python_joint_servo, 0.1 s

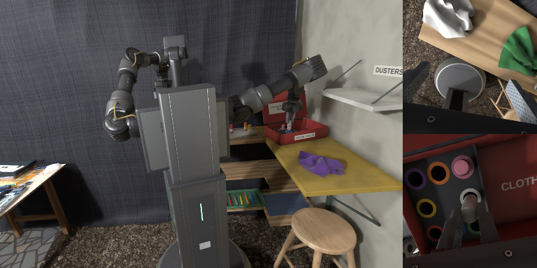R joints 27 117 -43 99 -65 21 91, 277 -702 116, 13 0 -99, -3 -100 0, 21. L joints 134 -8 -123 64 -77 56 156, 554 24 294, 0 0 -100, 0 -100 0, 110. Torso joints 596. Base. Camera -803 112 548, 91 -20 -36, -25 -97 -8
right.servo_j([0.467, 2.039, -0.748, 1.734, -1.130, 0.373, 1.595])
right.gripper.move(0.021)
left.servo_j([2.347, -0.145, -2.143, 1.121, -1.345, 0.978, 2.716])
left.gripper.move(0.110)
torso.move(0.596)
base.move(0.000, 0.000, 0.000)

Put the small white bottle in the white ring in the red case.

right.servo_j([0.479, 2.019, -0.781, 1.740, -1.109, 0.346, 1.600])
right.gripper.move(0.013)
